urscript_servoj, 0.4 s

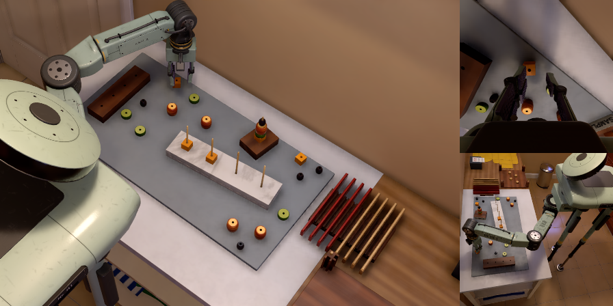R joints -60 102 89 83 -102 -93 -60, 775 180 61, 0 0 -100, 61 -80 0, 37. Torso joints 592. Base. Camera -278 -679 1649, 48 30 -82, 60 -80 6
servoj([-1.0543, 1.7726, 1.5467, 1.4478, -1.7724, -1.6195, -1.0513])
rq_move(176)
set_torso([0.592])
set_base([0.000, 0.000, 0.0000])

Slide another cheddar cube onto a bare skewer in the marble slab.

servoj([-1.0734, 1.7735, 1.5494, 1.4360, -1.7649, -1.6162, -1.0459])
